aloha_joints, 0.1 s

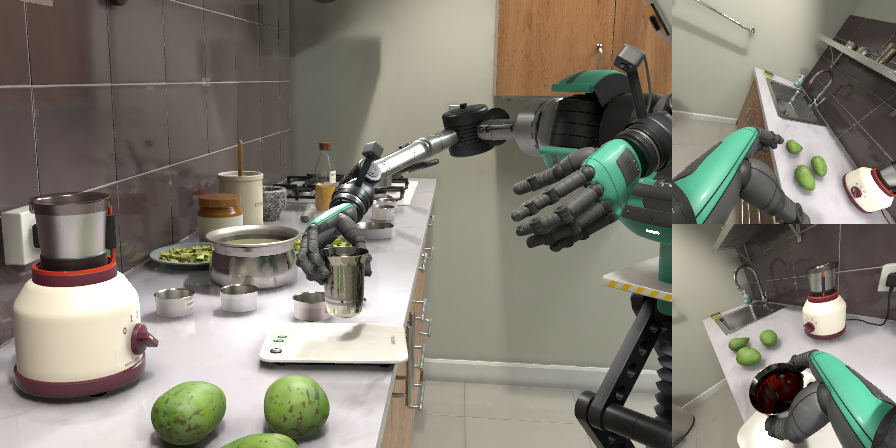R joints 107 101 -117 114 120 -26 17, 454 -328 1027, 16 74 -65, 98 -20 1, 57, tips 15 10 124, 24 81 126, 6 82 125, -11 42 56, -22 42 51. L joints 51 30 -48 141 13 -100 134, 441 7 1176, 55 -71 -44, -74 -66 15, 96, tips 15 12 123, 21 -106 124, 4 -106 125, -13 -107 122, -28 -104 102. Torso joints 312. Camera 1128 585 1318, -58 -80 -19, -81 59 0
[0.894, 0.519, -0.840, 2.457, 0.221, -1.737, 2.336, 1.00, 0.015, 0.012, 0.123, 0.021, -0.106, 0.124, 0.004, -0.106, 0.125, -0.013, -0.107, 0.122, -0.028, -0.104, 0.102, 1.869, 1.765, -2.048, 1.994, 2.099, -0.454, 0.295, 0.59, 0.015, 0.010, 0.124, 0.024, 0.081, 0.126, 0.006, 0.082, 0.125, -0.011, 0.042, 0.056, -0.022, 0.042, 0.051, 0.312]

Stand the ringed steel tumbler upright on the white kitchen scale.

[0.894, 0.519, -0.840, 2.457, 0.222, -1.737, 2.336, 1.00, 0.015, 0.012, 0.123, 0.021, -0.106, 0.124, 0.004, -0.106, 0.125, -0.013, -0.107, 0.122, -0.028, -0.104, 0.102, 1.851, 1.739, -2.100, 1.989, 2.137, -0.385, 0.237, 0.44, 0.017, 0.031, 0.122, 0.023, 0.069, 0.125, 0.006, 0.072, 0.123, -0.011, 0.043, 0.055, -0.021, 0.042, 0.051, 0.312]
